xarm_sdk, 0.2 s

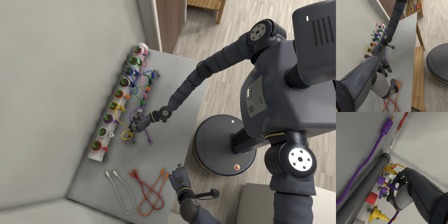R 681 -7 95, 95 -28 -17, 28 96 0, 1, tips 19 35 105, 19 57 107, 6 45 62, -10 43 56, -22 42 51. L 377 279 221, 0 0 -100, -35 94 0, 10, tips 18 -29 107, 18 -65 108, 6 -43 74, -10 -41 66, -21 -39 60. Base. Camera 396 277 1106, 6 -33 -94, -100 -3 -5
right.set_servo_cartesian([680.7, -7.2, 95.1, 179.3, 80.0, 163.0])
right.set_gripper_position(5)
right.move_thumb(18.5, 35.4, 105.3)
right.move_index(18.6, 56.7, 107.1)
right.move_middle(6.2, 45.3, 62.3)
right.move_ring(-10.3, 42.8, 56.3)
right.move_little(-22.0, 42.0, 51.1)
left.set_servo_cartesian([377.3, 278.5, 220.9, 179.9, 0.0, -159.8])
left.set_gripper_position(93)
left.move_thumb(17.8, -28.9, 107.0)
left.move_index(17.8, -65.4, 108.0)
left.move_middle(6.1, -43.4, 73.9)
left.move_ring(-9.6, -40.6, 65.8)
left.move_little(-21.1, -39.1, 59.5)
base.move(0.0, 0.0, 0.0)

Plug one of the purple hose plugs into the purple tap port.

right.set_servo_cartesian([677.8, -7.0, 91.9, 180.1, 79.9, 163.7])
right.set_gripper_position(0)
right.move_thumb(21.2, 51.6, 97.0)
right.move_index(22.5, 39.7, 95.4)
right.move_middle(6.2, 45.3, 62.2)
right.move_ring(-10.6, 42.3, 55.7)
right.move_little(-21.6, 42.0, 51.1)
left.set_servo_cartesian([377.7, 278.4, 220.7, 179.9, -0.1, -159.8])
left.set_gripper_position(91)
left.move_thumb(17.9, -28.7, 107.0)
left.move_middle(5.8, -43.5, 73.3)
left.move_ring(-9.6, -40.6, 65.6)
left.move_little(-20.5, -39.6, 58.7)
